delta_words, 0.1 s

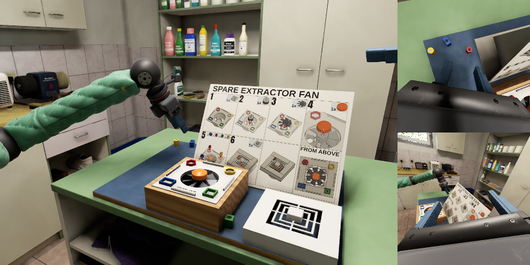R 322 -2 455, -54 7 84, 77 -37 52, 110. L -67 255 822, 42 87 27, 55 0 -84, 49. Camera 1263, -1 32 95, 100 2 0

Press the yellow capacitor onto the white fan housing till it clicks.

R right 0 tipaway 0 L left 12 down 11 away 49 tipaway 1 ccw 4
